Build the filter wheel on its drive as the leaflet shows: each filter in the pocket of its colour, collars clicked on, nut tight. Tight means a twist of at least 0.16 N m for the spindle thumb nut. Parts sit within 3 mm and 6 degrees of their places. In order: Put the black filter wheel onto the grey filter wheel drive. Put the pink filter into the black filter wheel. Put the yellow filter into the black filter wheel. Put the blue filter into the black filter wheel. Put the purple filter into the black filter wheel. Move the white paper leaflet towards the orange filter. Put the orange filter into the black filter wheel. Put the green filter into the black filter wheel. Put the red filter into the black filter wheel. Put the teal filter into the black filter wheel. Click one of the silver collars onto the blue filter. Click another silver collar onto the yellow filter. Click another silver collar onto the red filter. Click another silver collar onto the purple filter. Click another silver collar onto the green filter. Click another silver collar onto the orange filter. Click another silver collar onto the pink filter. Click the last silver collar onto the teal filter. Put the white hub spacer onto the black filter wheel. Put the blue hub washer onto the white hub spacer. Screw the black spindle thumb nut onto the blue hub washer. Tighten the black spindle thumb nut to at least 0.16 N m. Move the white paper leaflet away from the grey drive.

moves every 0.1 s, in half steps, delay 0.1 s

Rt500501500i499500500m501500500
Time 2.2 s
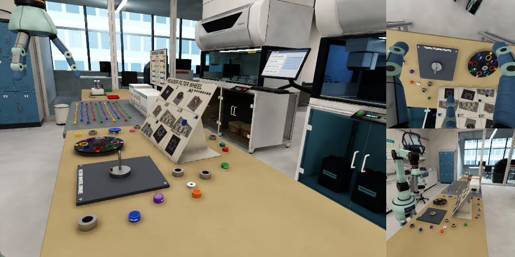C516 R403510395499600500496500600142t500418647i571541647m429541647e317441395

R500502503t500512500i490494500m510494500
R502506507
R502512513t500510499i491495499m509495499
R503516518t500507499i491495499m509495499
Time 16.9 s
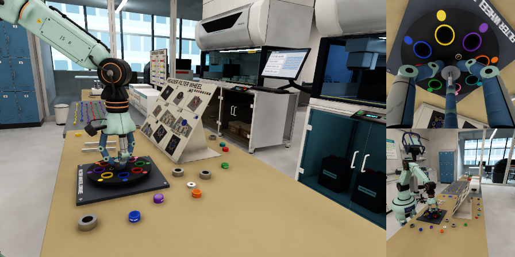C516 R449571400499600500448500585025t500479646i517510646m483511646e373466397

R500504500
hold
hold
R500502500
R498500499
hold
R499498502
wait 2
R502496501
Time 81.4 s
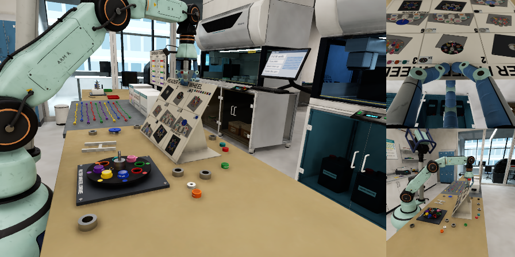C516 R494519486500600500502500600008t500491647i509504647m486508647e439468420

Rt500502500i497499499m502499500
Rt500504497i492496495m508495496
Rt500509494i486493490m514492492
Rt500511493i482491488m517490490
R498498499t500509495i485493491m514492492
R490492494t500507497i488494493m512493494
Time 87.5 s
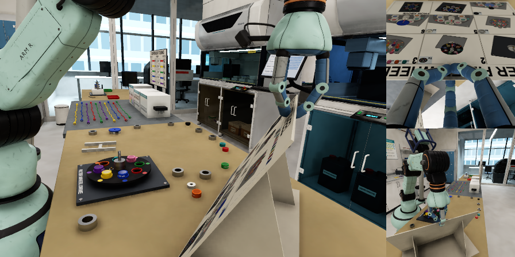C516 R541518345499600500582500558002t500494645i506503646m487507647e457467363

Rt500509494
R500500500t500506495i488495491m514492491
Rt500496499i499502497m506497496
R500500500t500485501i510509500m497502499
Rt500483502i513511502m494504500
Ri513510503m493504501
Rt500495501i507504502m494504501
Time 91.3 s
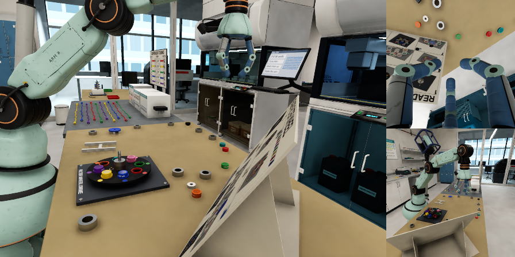C516 R526506415500600500568500573038t500473647i523514647m477514647e444470416

B496525516
B497521513
B498516511
B498512508
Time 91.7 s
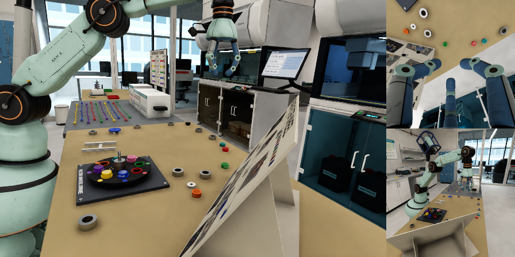C516 R520505433500600500564500577038t500473647i523514647m477514647e438470429

B499507505
B499503503
B500501512
B501501528
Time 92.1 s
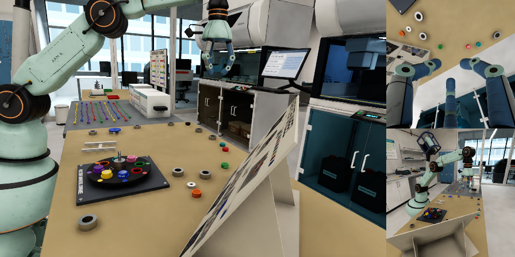C516 R518505438500600500563500578038t500473647i523514647m477514647e436470433

B501503545
B501504556
B501504560
B501504556
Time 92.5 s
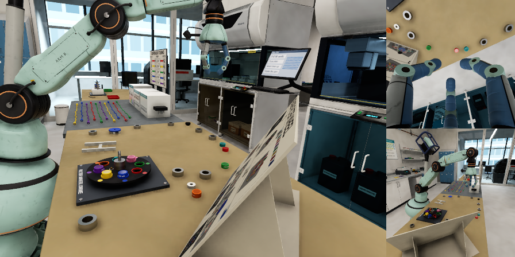C516 R516506457500600500553500585038t500473647i523514647m477514647e435470441

B500503546
B500502530
B500501512
hold
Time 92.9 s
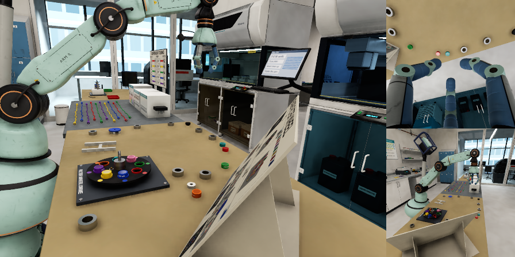C516 R510505477500600500540500591038t500473647i523514647m477514647e432470451

hold
hold
hold
R500502497
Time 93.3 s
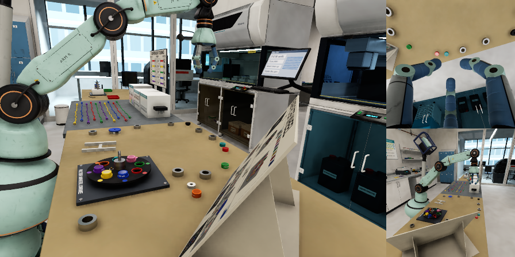C516 R510505478500600500540500591038t500473647i523514647m477514647e432470451

R500510484
R499520465
R498536442500498500500
R496548422500496500500
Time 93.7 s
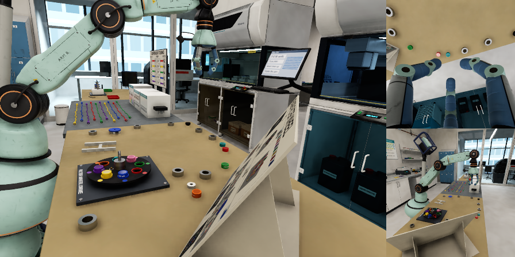C516 R510508474500600500540500592038t500473647i523514647m477514647e429467449

R499554411500496500500
R497558407498496499500
R497558407498494499500
R497556407498494499500
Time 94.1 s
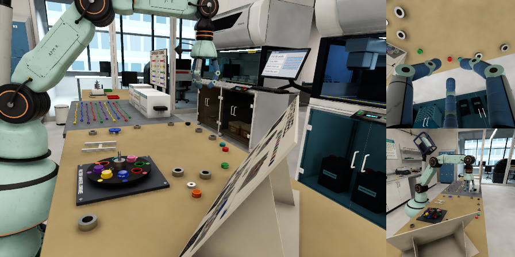C516 R509520455500600500537500593038t500473647i523514647m477514647e423460441

R497558407500494500500
R497558407499494502500
R497558407497494500500
R498558408498494499500
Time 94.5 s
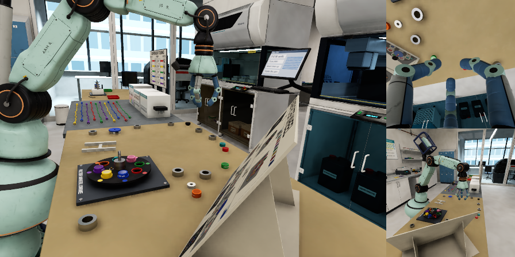C516 R508533434500600501533500594038t500473647i523514647m477514647e422458435

R498558408498494499500
R498560405498494499500
R497558407498494499500
R495560405499494502500
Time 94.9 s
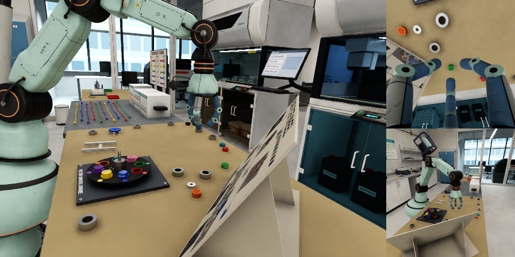C516 R507546414500600501528499596038t500473647i523514647m477514647e425459428

R497558407499494502500
R498558408498494499500
R496554417
R497548425498498499500
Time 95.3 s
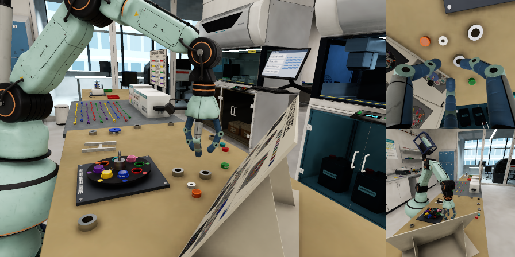C516 R506559393500600501524499597038t500473647i523514647m477514647e430464419

R499534443
R499524462
R499512480
hold
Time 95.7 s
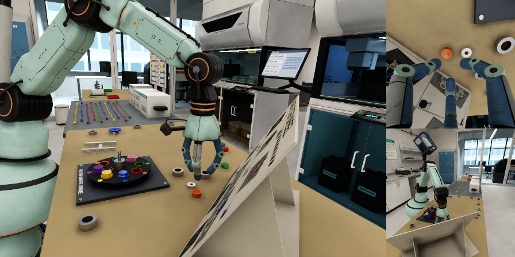C516 R506567380500600500523499597038t500473647i523514647m477514647e433468413

hold
hold
R497514497
R494530495
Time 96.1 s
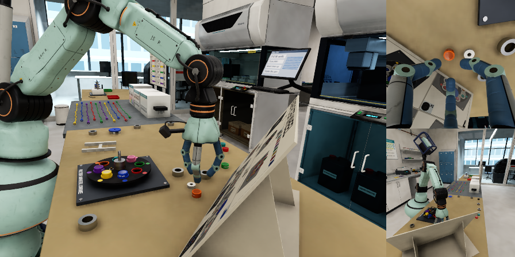C516 R506567379500600500523500597038t500473647i523514647m477514647e434468412

R494542495
R493546496
R496540499
R500528500
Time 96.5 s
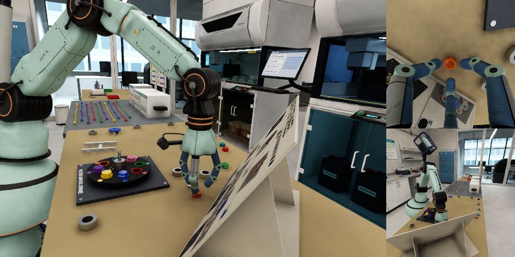C516 R504576378500600500523500597038t500473647i523514647m477514647e436471411

R500514500
hold
R500500500
Rt500505500i496497500m505497500
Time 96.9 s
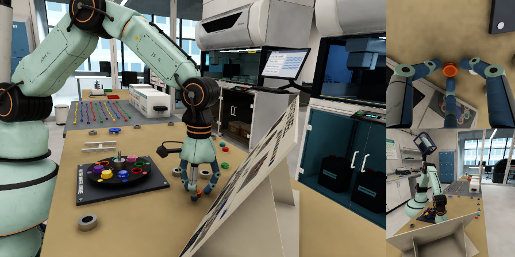C516 R504580378500600500523500597038t500473647i523514647m477514647e437472411

hold
Rt500505500i496497500m505497500
Rt500505500i495497500m505497500
Rt500505500i495498500m505497500
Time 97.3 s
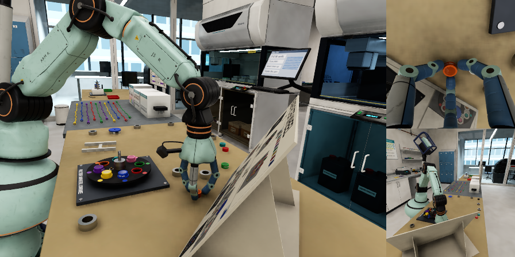C516 R504580378500600500523500597027t500479647i519511647m482511647e437472411

Rt500505500i495498500m505497500
Rt500501499i499499499m502499499
Rt500505498i494496497m507496496
Rt500509496i489493494m512493493
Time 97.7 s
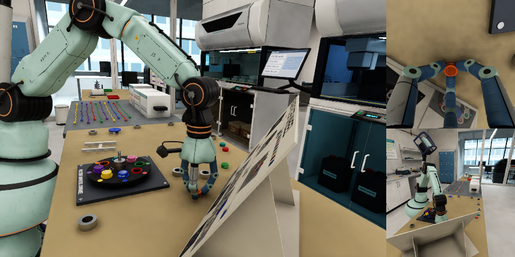C516 R504579378500600500523500597022t500481647i517509647m484510648e437472411

Rt500511495i486492492m514491492
R500498500
R496482502
R488464505i487493493
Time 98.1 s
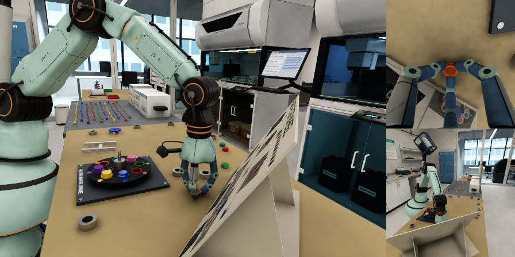C516 R504579378500600500523500597019t500482646i515509646m485509646e437472411

R463452515
R435448525
R416450532499502502500
R406458534
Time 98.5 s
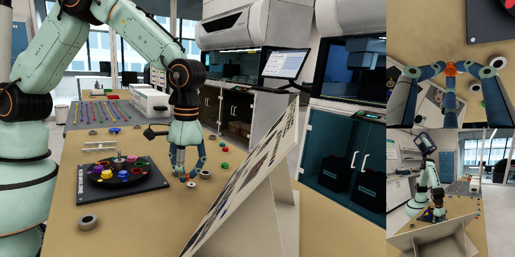C516 R494569383501600500523500597019t500482646i515509646m485509646e428463415

R403462537502502501500
R402462539502502501500
R400464538500502503500
R399468539500502503500
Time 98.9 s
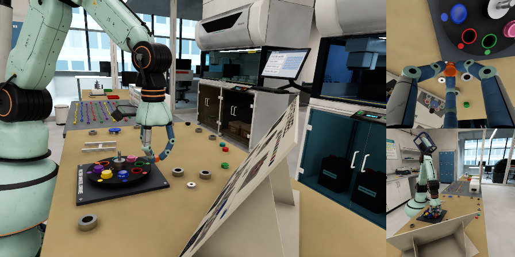C516 R473560391501600500525500597019t500483646i515509646m485509646e410450423

R402472539500502503500
R399478539500502503500
R402492539502502501500
R409506537502502501500
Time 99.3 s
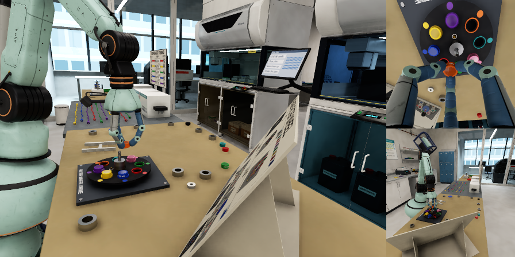C516 R451555400501600499526500596019t500483646i515509646m485509646e389443432

R427528529500502503500
R449548519
R472550510
R489540504
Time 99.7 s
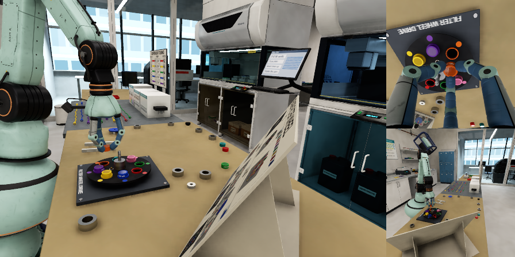C516 R436562405500600499527500596019t500482646i515509646m485509646e378442436

R497522500
hold
hold
Rt500511495i488492494
R500502500
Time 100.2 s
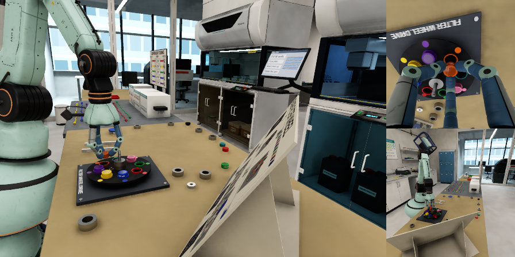C516 R436566405500600500527500596019t500482646i515509646m485509646e381442435

R497510500
R494516500
R496520499
R497518500
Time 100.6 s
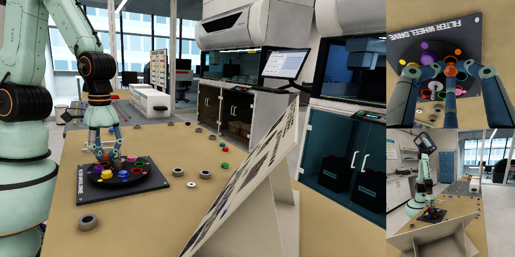C516 R435568405500600500527500596019t500483646i515508646m485509646e383442435

R500512500
R500508500
R500506500
R500506500
